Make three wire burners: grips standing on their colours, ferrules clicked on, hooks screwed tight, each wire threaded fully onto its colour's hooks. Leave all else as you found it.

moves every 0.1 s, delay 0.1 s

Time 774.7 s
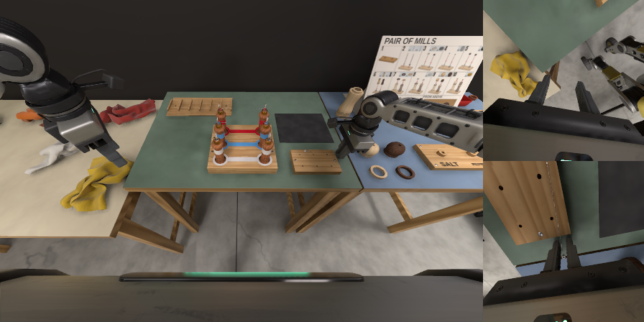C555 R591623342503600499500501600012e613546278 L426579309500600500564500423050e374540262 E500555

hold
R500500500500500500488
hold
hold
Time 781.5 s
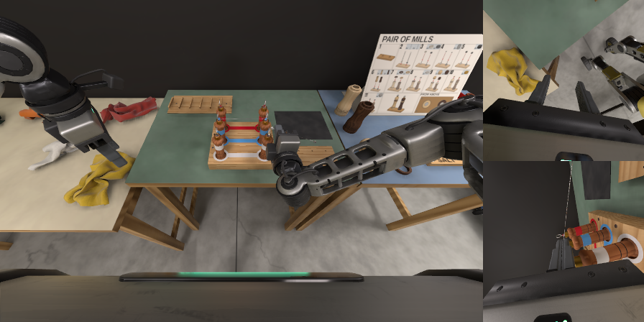C555 R526588344500512599498599488000e589548299 L426578309500600500564500423050e374540262 E500555

hold
hold
hold
R500500500501499497500
R500501500500499494500
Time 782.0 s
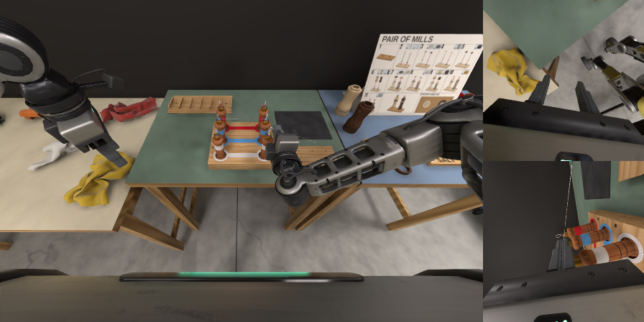C555 R526588344500512599499599488000e589548299 L426578309500600500564500423050e374540262 E500555

R499502500500499492500
R498503499500498490500
R499503499500498491500
R500502500499499493500
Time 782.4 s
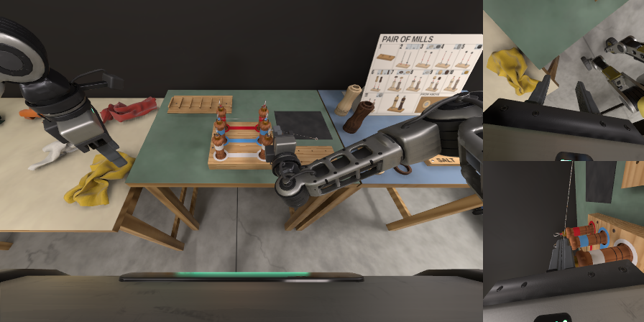C555 R526589344498512599513598489000e588546300 L426578309500600500564500423050e374540262 E500555

hold
R499500500500500499500
hold
hold
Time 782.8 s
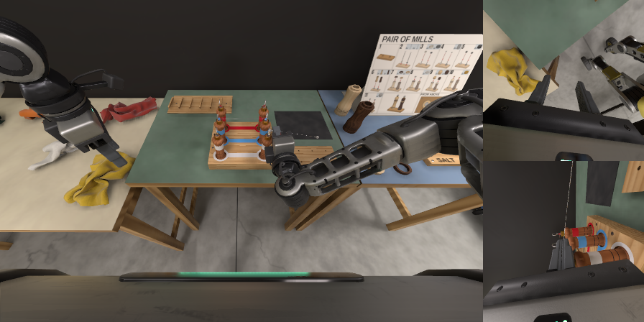C555 R526590344499512599516598488000e587546301 L426578309500600500564500423050e374540262 E500555

hold
R501500499
hold
R500500499
R499500498
R499500497
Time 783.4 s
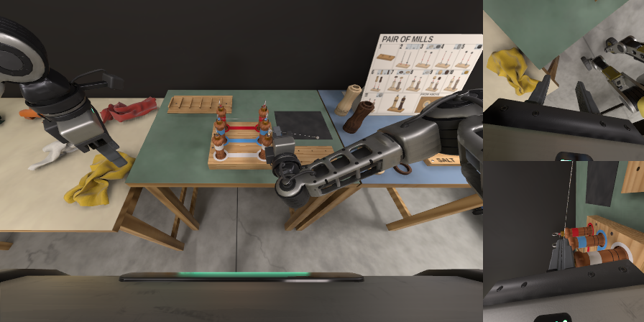C555 R526590343499512599516598488000e587546301 L426578309500600500564500423050e374540262 E500555

R499499496
R499499496
R499499496
R499500496
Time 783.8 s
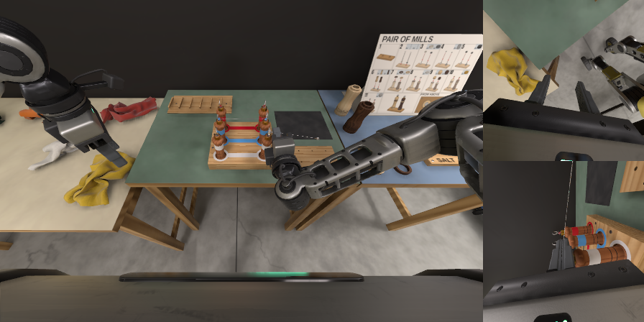C555 R525589342499512599516598488000e587546301 L426578309500600500564500423050e374540262 E500555

R499500496
hold
hold
hold
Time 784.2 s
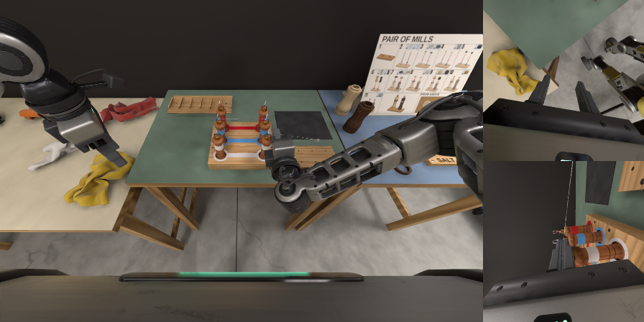C555 R525589340499512599516598488000e587547301 L426578309500600500564500423050e374540262 E500555

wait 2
R500500499494503500500 L508500501501501499464
R501500497488505500500 L518501503502501497500
R501501496481506501500e502488502 L533502506503502495500
R500502496474507501500e499474506 L545502507505503493500
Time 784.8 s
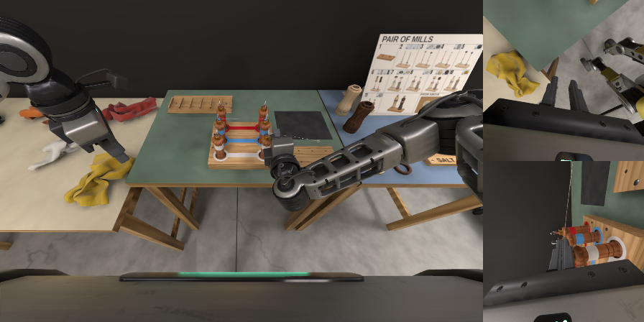C555 R525589339503524597515596476000e587544301 L432579310503600502563500423014e376543267 E500555

R500501496470506501500e497461507 L553502508506503492500
R499501494469505502500e500455505 L555503508506503492500
R500502493469505505500 L556503509506504492500
R500501493470507507500e504465497 L557502509506504491500
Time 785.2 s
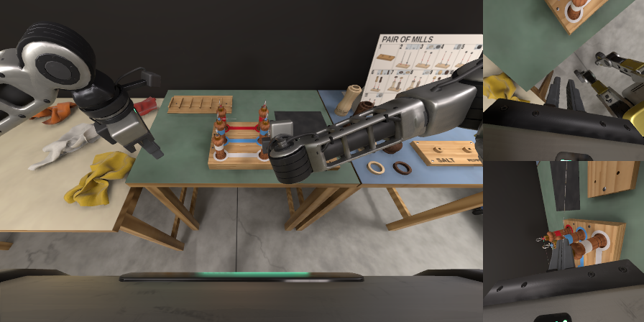C555 R525590338510562578509577437000e587529303 L454580313514599510559500420014e386550280 E500555

R500501493471509508500 L557502509506504491500
R498500493473512509500 L555502509506503491500
R498500493474515510500 L553502509506503491500
R498499493476517510500 L550502508505503492500
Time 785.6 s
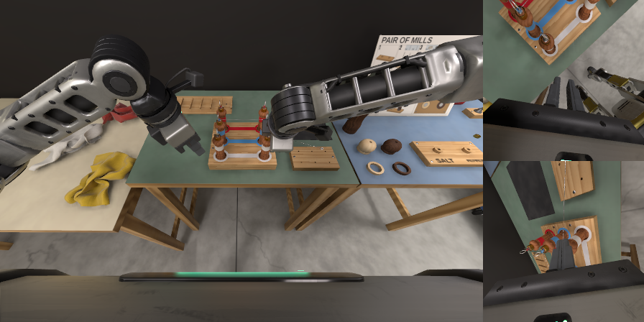C555 R524590335509589545489546412000e589523302 L478581317527595517555499416014e400556291 E500555

R498499493480521509500 L537501506504503494500
R497499493483525508500 L524500503503502496500
R496499494489529506500 L511500502
R496500495494532503500
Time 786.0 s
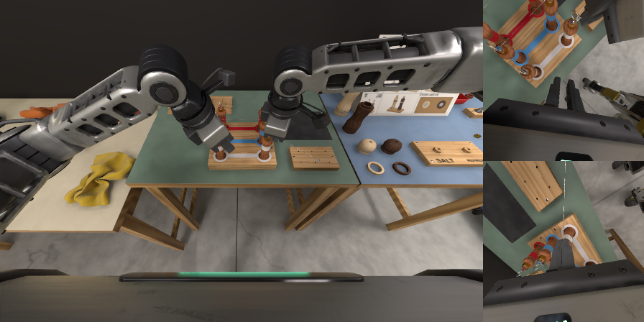C555 R523590332505599516455516412000e588525302 L493582319535591521552500414014e408559295 E500555

R495500496499535501500 L500501500
R495501497503538499500e486498506
R494501498506540499500e485496506
R494501499506540499500e484498506
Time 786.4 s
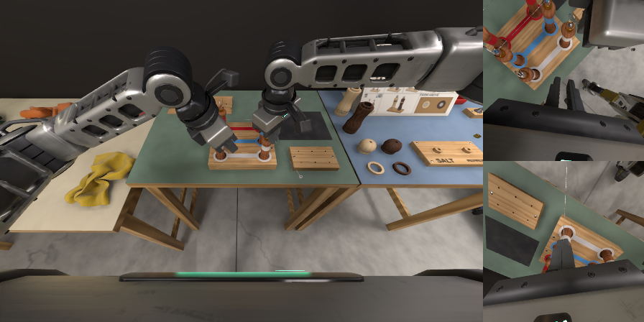C555 R521590331512599511416516448000e582524305 L493582319535591521552500415014e408559295 E500555

R494500500506540499500e484501506
R494501501505540499500e483502506
R494501502505540499500e485502505
R495501503505540499500e486501504
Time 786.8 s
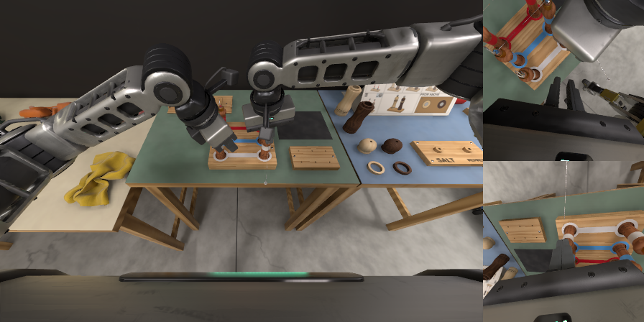C555 R518590331520598510402519505000e576525307 L493581319535591521552500415014e408559295 E500555

R495500503506540499500e485501504
R496500504506538499500e488501503 L500499500
R497501503504531499500
R498501503503522500500
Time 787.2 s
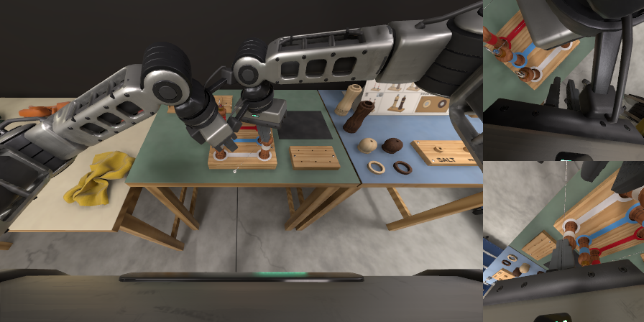C555 R517589332526597505421518558000e570525309 L493581319535591521552500415014e408558296 E500555

R498500501502512500500
R500500500
hold
hold
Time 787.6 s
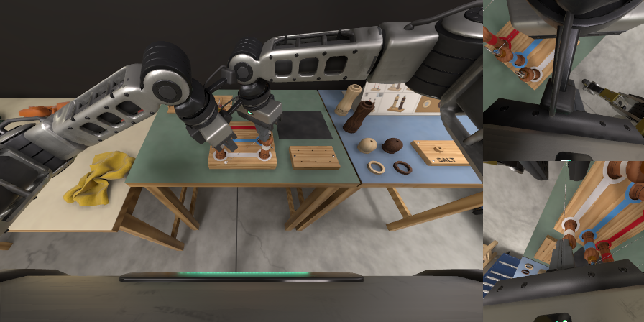C555 R516589333526596503431517570000e569525309 L493581319535591521552500415014e408558296 E500555

hold
L499505500500500498500
L497510499500501496500
L495516498499502493500
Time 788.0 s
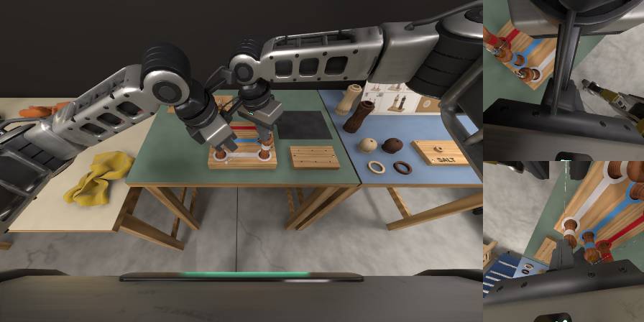C555 R516590333526596503431517570000e569525309 L492582319537591521552499415014e406560293 E500555

L495520498498502491500
L497521499498502491500
L500519499499502493500
L503515500
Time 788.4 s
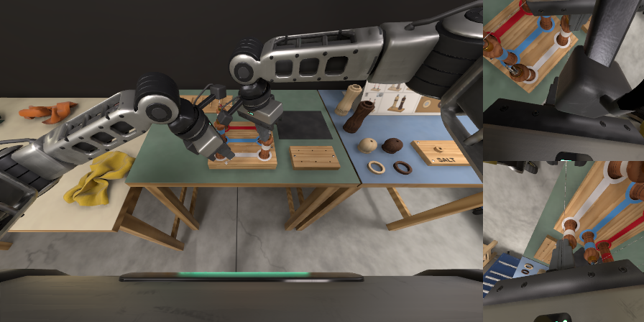C555 R516590333526596503431517570000e569525309 L491590318548586517549490413014e400565285 E500555

L504511501
L505508502
L503505502
L502503501
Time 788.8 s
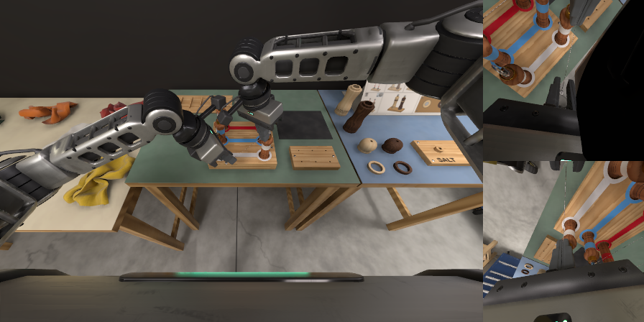C555 R516590333526596503431517570000e569525309 L493595319549585517548490413014e401567285 E500555

hold
L500500499
L500499499500500500486
hold
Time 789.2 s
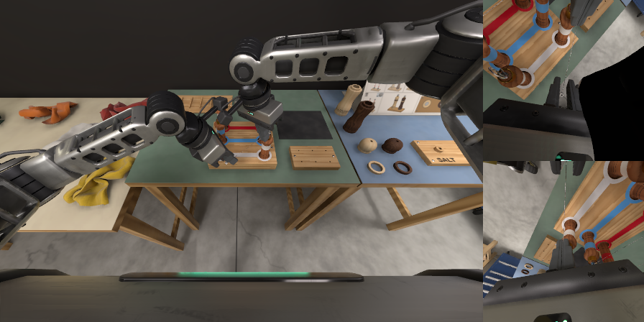C555 R516590333526596503431517570000e569525309 L493595319549585517548490413014e401567285 E500555

L500500500
hold
hold
hold
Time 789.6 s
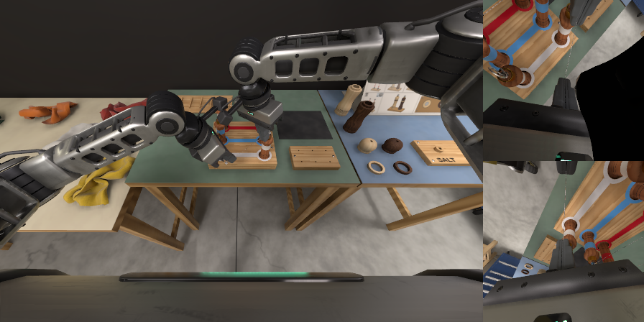C555 R516590333526596503431517570000e569525309 L493595319549585517548490413000e401567285 E500555

R500500500500500500514
hold
hold
hold
hold
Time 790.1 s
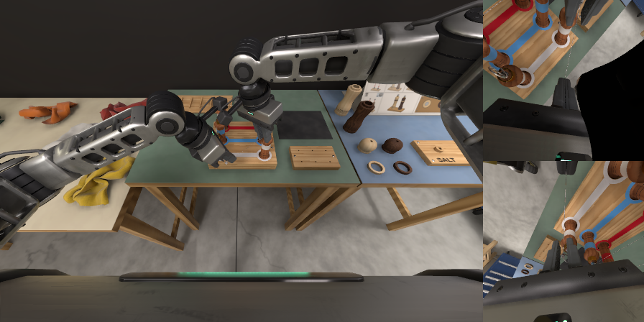C555 R516590333526596503430517570014e569525309 L493595319549585517548490413000e401567285 E500555

hold
R498496500
R497491500500500500497 L500500501
R496488499503501502500 L498498504502502504500
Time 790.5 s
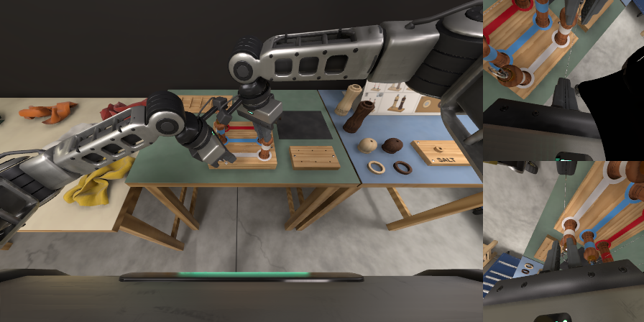C555 R516588333526596503431517570012e569524309 L493595319549585517548490413000e401567285 E500555

R496488499507503505500 L496496507504505509500
R497493498512504509500 L494493511506508514500
R498498498516505512500 L492491515508511518500
R498501498518506513500 L492490516510512520500
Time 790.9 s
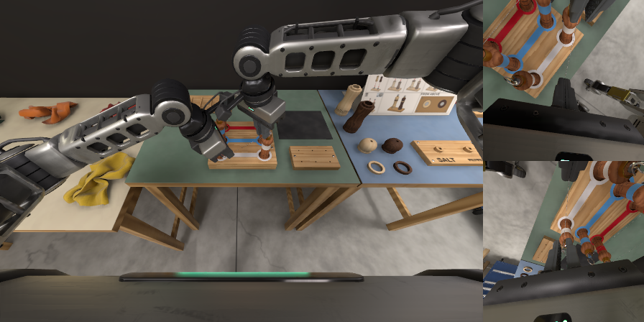C555 R514585332515597518434497575011e576523307 L490593323535592520538506408000e405562292 E500555

R498501498518506513500 L492490517511511520500
R498500497518506513500 L494489516516510519500
R499499497519506514500 L496488514521510518500
R499500497519506514500 L498488513524510517500
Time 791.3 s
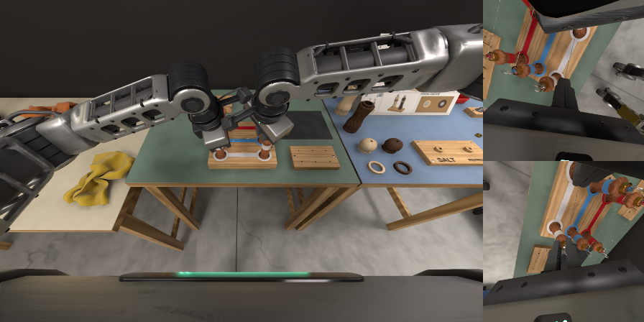C555 R513585331499590544445463575011e585525304 L488588330512592538517535408000e412555299 E500555

R499500498519506513500 L499489513526510515500
R499501500518507513500 L499491514527511512500e501489504
R499501501519507513500 L500493514528512509500
R500502502519506513500 L500495514529512505500
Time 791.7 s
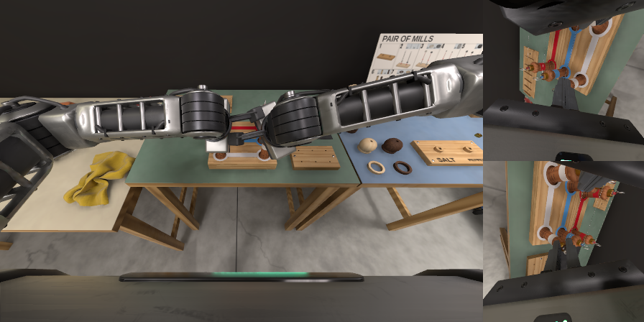C555 R513585331489573567462434565011e590532301 L488584336506571570494570429000e413550301 E500555

R500502502519506514500 L501497513529512502500
R500502502519506514500e501524496 L501500513529513498500
R500502501519506513500 L501502512529513495500
R500501501519506513500 L501505509528510491500
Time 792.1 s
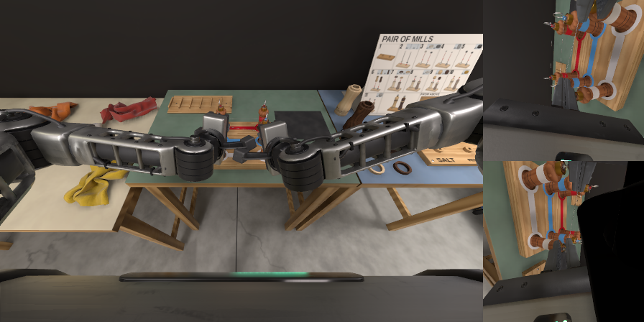C555 R513587331483549586482413546011e591542300 L488585341521536591486593466000e405555295 E500555

R500501501519506513500 L502508506526508489500e490520484
R501500500515504511500 L501508502521505490500
R501500500511503507500 L500506499516501491500
R501499500506502504500 L499504497511498493500
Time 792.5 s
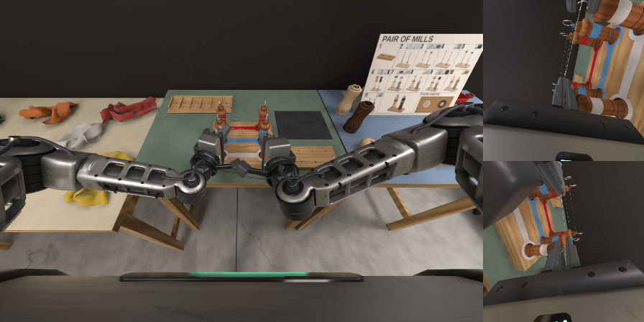C555 R514587331484526595499404526011e589552298 L488588343531503595499600497000e403563290 E500555

L499502497507498495500
hold
hold
L500500500
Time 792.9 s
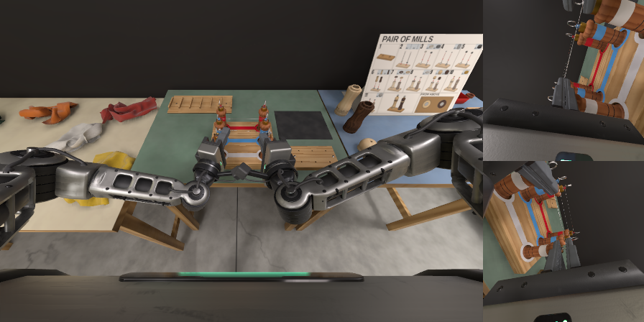C555 R514587331484524596501403525011e589552298 L488588342529496596503600504000e404566288 E500555

hold
hold
L500499498496499501500
L501499497492499502500
L500499498494499502500
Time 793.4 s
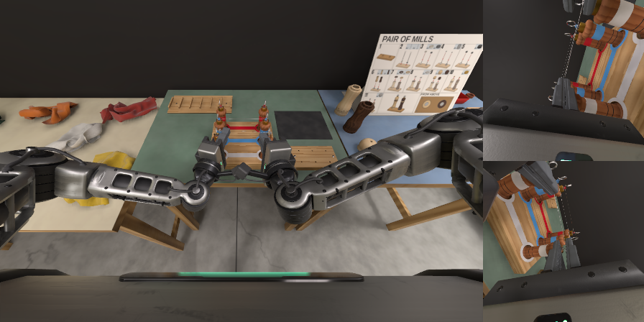C555 R514586331484524596501403525011e589552298 L488588341528502596502600498000e404565289 E500555

L499499498
L498499497
L498500496
L499500497500498500500
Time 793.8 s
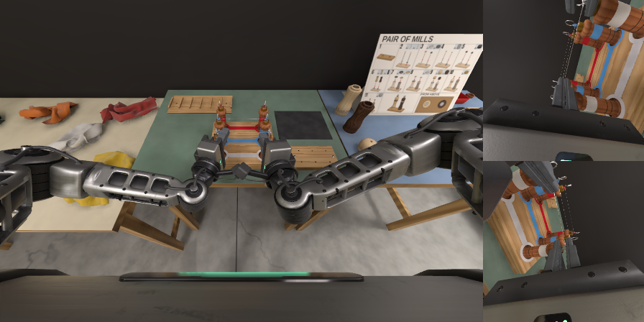C555 R514586331484524596501403525011e589552298 L488588340528504596501600496000e403565288 E500555

L500500497500497501500
L500499497500497501500
L499500497500497500500
L500500498500498500500
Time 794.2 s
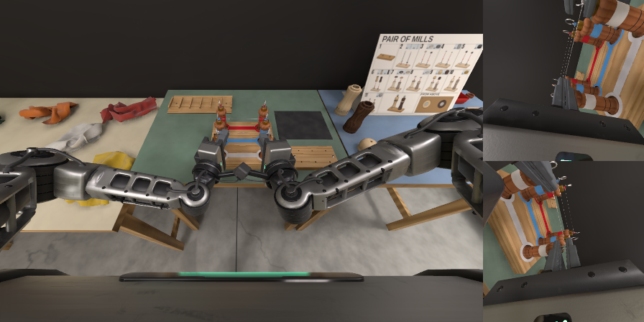C555 R514586331484524596501403525011e589552298 L487588338524504597500600496000e405567288 E500555

hold
hold
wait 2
R499501503 L500500499496500500500
R499502507 L500499499492500500500
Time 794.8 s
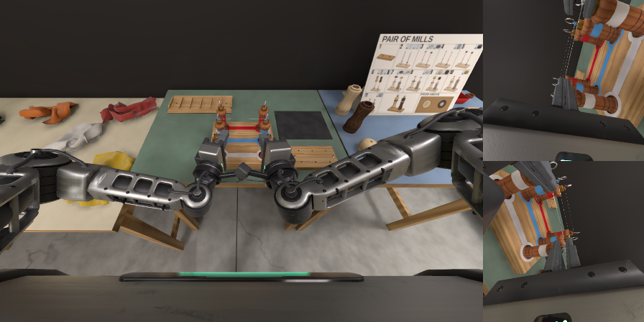C555 R514587331484524596501403525011e589552298 L487588338523505597500600495000e405567288 E500555

R498502510 L499499499490499501500
R499502511e497496503 L499500498491499501500e499492504
R498503511 L500500499495500500500
R498503511500501500500 L500500500
